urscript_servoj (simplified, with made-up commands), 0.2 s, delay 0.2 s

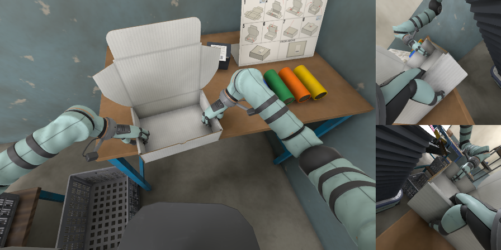R joints 47 27 -30 87 111 -109 -28, 467 -71 821, 1 -1 -100, -30 95 -1, 3, tips 13 27 104, 18 42 104, 7 43 106. L joints 20 60 -27 125 90 -69 -3, 377 188 826, 2 -4 -100, -38 92 -5, 9, tips 13 -39 102, 18 -60 105, 4 -61 104. Torso joints 226. Base. Head 2 50. Camera 141 5 1335, 53 2 -85, 3 -100 0
right: servoj([0.8219, 0.4632, -0.5267, 1.5106, 1.9290, -1.8974, -0.4909])
right: rq_move(245)
right: set_thumb([0.013, 0.027, 0.104])
right: set_index([0.018, 0.042, 0.104])
right: set_middle([0.007, 0.043, 0.106])
left: servoj([0.3459, 1.0419, -0.4675, 2.1787, 1.5756, -1.1986, -0.0544])
left: rq_move(226)
left: set_thumb([0.013, -0.039, 0.102])
left: set_index([0.018, -0.060, 0.105])
left: set_middle([0.004, -0.061, 0.104])
set_torso([0.226])
set_base([0.000, 0.000, 0.0000])
set_head([0.0297, 0.8702])

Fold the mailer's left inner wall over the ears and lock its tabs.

right: servoj([0.8185, 0.4599, -0.5262, 1.4966, 1.9220, -1.8962, -0.5034])
right: rq_move(255)
right: set_thumb([0.016, 0.053, 0.092])
right: set_index([0.016, 0.027, 0.097])
right: set_middle([0.004, 0.031, 0.100])
left: servoj([0.4636, 1.0253, -0.5599, 2.1754, 1.5484, -1.3160, 0.1001])
left: rq_move(255)
left: set_thumb([0.014, -0.041, 0.101])
left: set_index([0.018, -0.059, 0.105])
left: set_middle([0.004, -0.060, 0.104])
